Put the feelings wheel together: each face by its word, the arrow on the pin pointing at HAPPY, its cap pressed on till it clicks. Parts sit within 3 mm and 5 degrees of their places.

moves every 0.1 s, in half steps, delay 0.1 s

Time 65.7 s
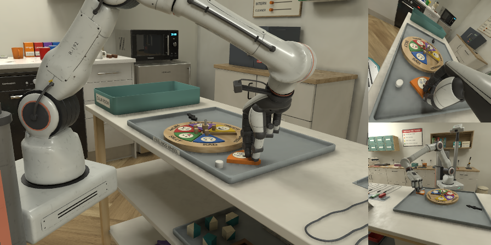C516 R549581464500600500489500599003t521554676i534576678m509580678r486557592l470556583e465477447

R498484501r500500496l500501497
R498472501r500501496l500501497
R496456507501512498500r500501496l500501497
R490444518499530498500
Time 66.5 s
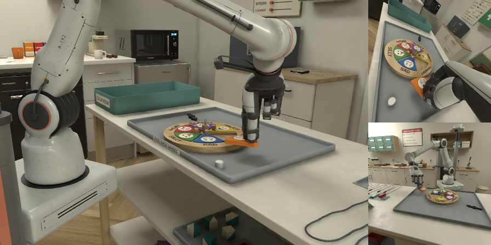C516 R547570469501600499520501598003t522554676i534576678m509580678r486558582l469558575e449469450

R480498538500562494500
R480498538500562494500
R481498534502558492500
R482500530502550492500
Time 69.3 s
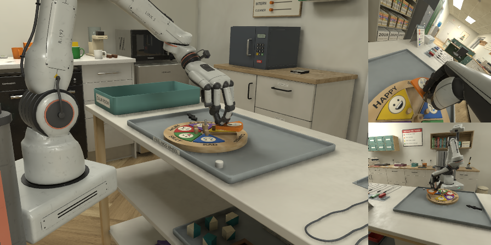C516 R530569506515599494566486426003t522554676i534576678m508580677r486560582l469558574e430465469

R487514521504538499500
R491516514504524499500
R496516507502512501500
R498510501502506501500
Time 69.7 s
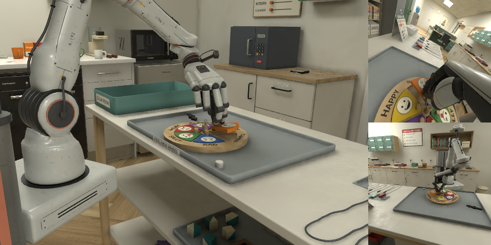C516 R528572512516598492537487408003t522554676i534576678m508580677r486560582l469558574e437468478

hold
hold
R499500498499498502500
hold
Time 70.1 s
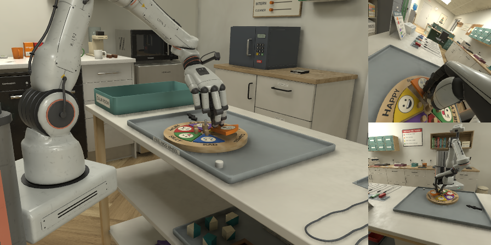C516 R527573512516598493534488407003t522554676i534576678m508580677r486560582l469558574e438469479

R499498498500500500500
hold
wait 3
R501500498
hold
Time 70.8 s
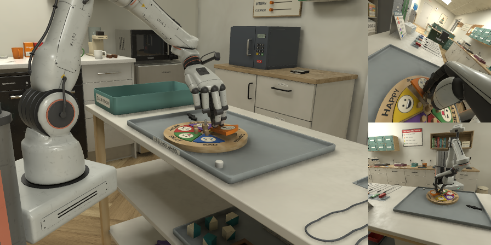C516 R527573512515599493534488407003t522554676i534576678m508580677r486560582l469558574e438469479

hold
Rt499505499
hold
hold
R501500498500496500500
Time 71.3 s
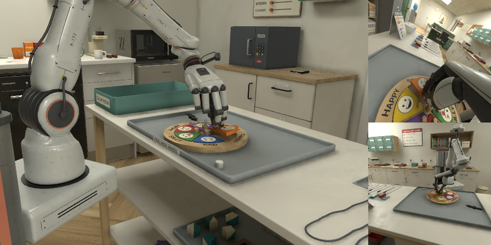C516 R527573512515599493534488407003t521554676i534576678m508580677r486560582l469558574e438469479

R500502500501492502500
R500506500501490502500
R500510500501492502500
R500514500
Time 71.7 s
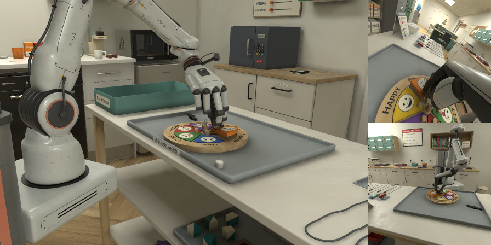C516 R528574512514599494539489409003t521554676i534576678m508580677r486560582l469558574e438468478

R498516501501498498500
R493510502
R491502503
R493498502503500503500
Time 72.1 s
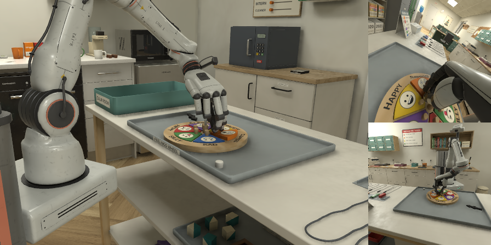C516 R527577513515599494541489410003t521554676i534576678m508580677r486560582l469558574e438469478

R496500499504500507500
R503502497505500512500t500504499i499498500
R506506495507500512500
R503504497r500500501l501500501
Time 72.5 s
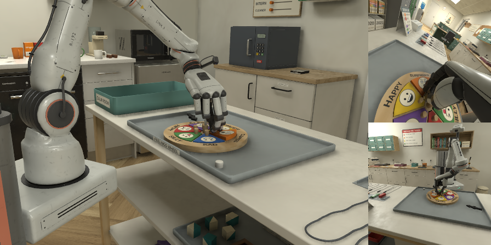C516 R527578513510599497542493409002t521555676i534576678m508580677r486560582l469558574e438468478

R501500498501500502500t500505499
hold
Rt500505498r500500499
Rt500504499m500497499
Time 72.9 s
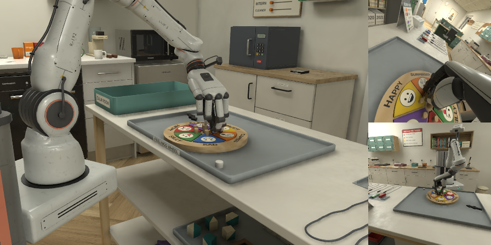C516 R527578513506600499542496409002t521554677i534576678m508580677r486560582l470558575e439469478

R498500499t500501500i500499500m500499500r500500499
Rt500499500i500501500m500501500r500500501
R498498499t500498500i500501500m500501500
R498494499t500497500i500502500m500502500
R500482500t500497500i500502500m500502500
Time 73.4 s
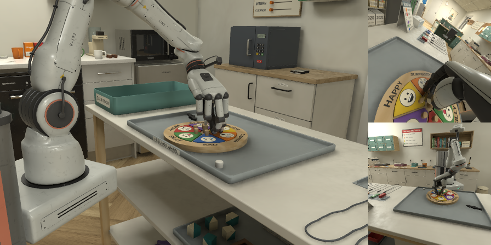C516 R527578513506600499542496409005t522554677i534578679m508581678r486560583l470558575e439469478

R498466499t500495500i500507499m500505499r500500501l500499501
R482444505501500502500i499508499r500499503l500498505
R465428510502500507500i500505500m500502500l500498506
R460430513501500509500m500499501r500499503l501499505
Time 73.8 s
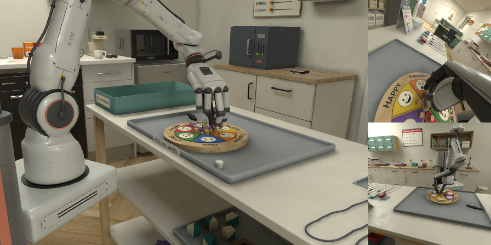C516 R525572513506600499542497409016t521548677i534584678m508586677r486559585l469557577e436467475

R465442512500500506500i500499500r500500503l501499503
R474460509501500504500r499500503l501500503
R484476505501500504500m501500500r499500503
R493490502r500500503l500500502
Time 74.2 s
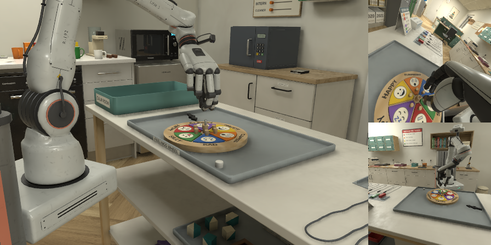C516 R518559516502600500542499409016t521548677i534585678m508585678r486558589l470555583e431465472

R498496499r500500503
hold
Rr500499502
hold
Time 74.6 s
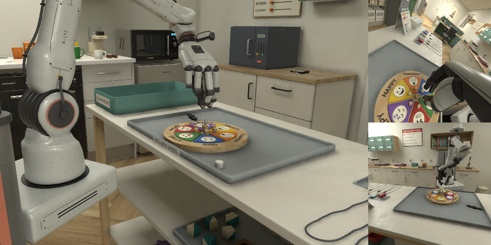C516 R517558516500600500542500409016t521548677i534585678m509585678r486558593l469555585e431465471

Rt499493502i500509503m499495496
Rt499475504i498530505m498481479
Rt500457502i495547501m498475453
Rt501453497i490547495m500487443
Rt501463495i491531494m501499456
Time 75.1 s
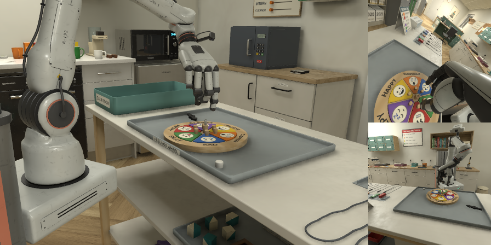C516 R517558516500600500542500409048t521522681i531617683m507564651r486557594l469555585e431465471

Ri494514496m502502478
Rt500492498
hold
R499500502t500506501i500497501
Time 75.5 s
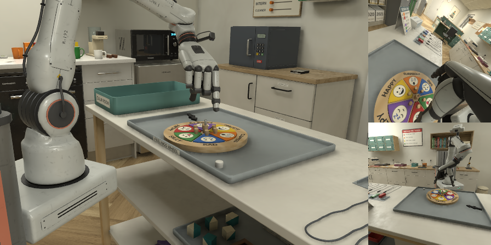C516 R517558516500600500542500409099t521485675i522648677m509562606r486557594l469555585e431465471

R498502512500492500500t500512501i499492501
R497508524500480500500t500515501i500488502
R496516547500464500500t500512500i500489500
R494520567500450500500t500512500i500488500
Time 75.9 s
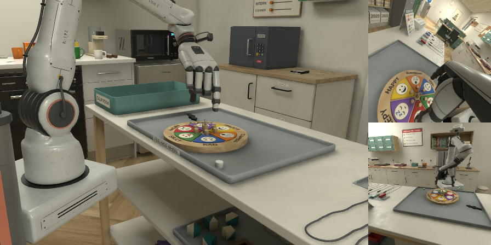C516 R517559519500600500548500412082t522497677i521639678m509562606r486557594l469555585e431465472

R492524579500440500500t500512500i500489500
R492526581502438499500t500512500i500488500
R493526584504436499500t500511500i500489500
R493526584504436499500t500509497i500489498
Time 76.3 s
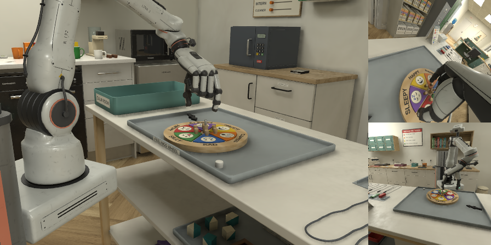C516 R516564535500600499580499439058t522513677i522623678m509562606r486557594l469555585e429466474

R493526584504436499500t500508492i500488489
R491526583504438499500t500509484i501488482
R491524583502438499500i500496491
R492524579504440501500t501503491i501497492
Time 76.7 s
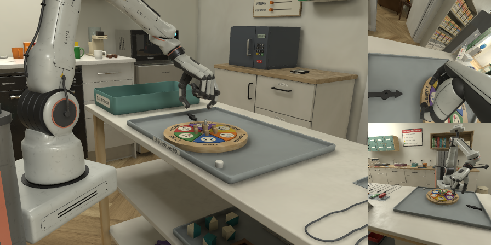C516 R514570554500600499599500483036t522526668i522605666m509562606r486557594l469555585e429466476

R495524570504446501500t501506495i501495494
R498522556504456499500t501501498i501498496
R497518537504472499500
R498512520504484499500t500498500
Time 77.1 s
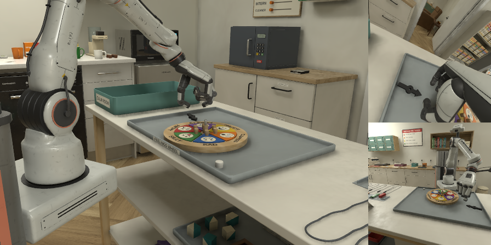C516 R513576569500600498597501523027t523532658i523600657m509562606r486557594l469555585e432467480

Rt500500498
R500500500
R501498498t500500499
R499500498502500501500
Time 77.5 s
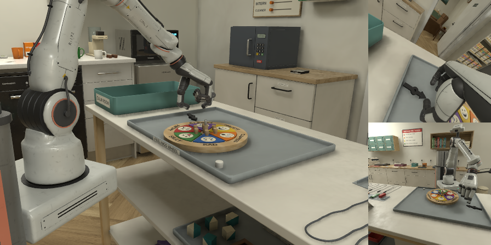C516 R513578572500600499596500530030t523531656i523602658m509562606r486557594l469555585e432468480

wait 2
R501498498
hold
Rt500503498i500498498
R496504505t501508498i501492498
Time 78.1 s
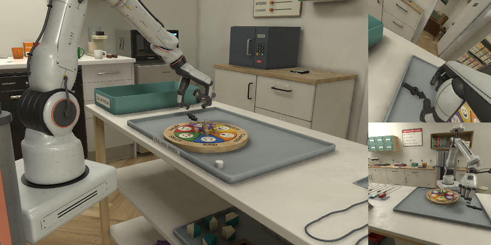C516 R513578572500600500596500530030t523531656i523602658m509562606r486557594l469555585e432468480

R492514512t500502500i499500500
R489530515t500504499i500497499m500500498r500500498l501500498
R491542516t500502500i500497500m499500500r500500501l501500500
R493546508t501505500i501495500m500500501r500500501
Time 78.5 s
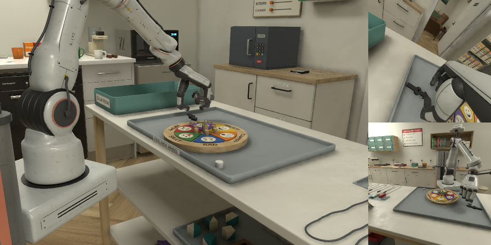C516 R512580574500600500596500530024t523535655i523598657m509562605r486557594l469555585e433469483

R497538503i501495500m500500501l500500501
R499526498t501503500
R501514498t500502500
R499506498t500497500
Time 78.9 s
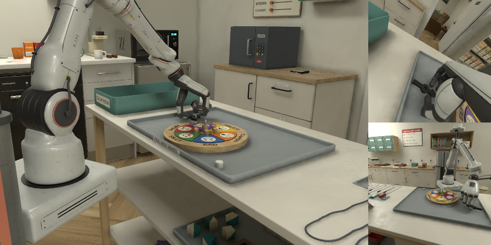C516 R511590576500600500596500530015t524540655i525592656m509562605r486557594l470555585e435471487

Rt500500499i500498500m500500498r500500498l500500498
Rt500502499i500496500m500499495r500500496l501500496
Rr500500496l501501496
Rt500504499i500496499m500500495r500500496l501501496
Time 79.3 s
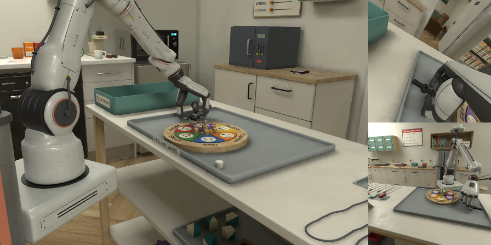C516 R511590576500600500596500529013t524541654i525589655m509561603r486557592l470555583e435471487

R499504498t501508498i501493498m500500495r500500496l501501496
Rt501510497i502490497m500500496r500501496
Rt501509498i501492498m500500496r500501496l500501497
Rt501507499i501493499m500500496r500501496l500501497
